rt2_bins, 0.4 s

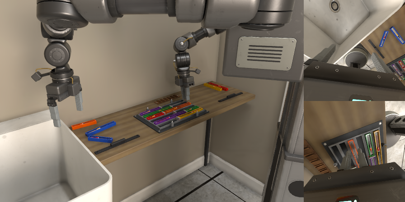R 347 -468 54, -14 9 -99, -77 62 17, 21. L 608 177 225, 0 0 -100, 0 -100 0, 110. Base. Camera 100 782 597, 31 -86 -41, -94 -33 -2

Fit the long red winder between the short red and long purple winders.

0 95 66 129 116 125 60 207 128 128 128 128 128 128 0 128 128 128
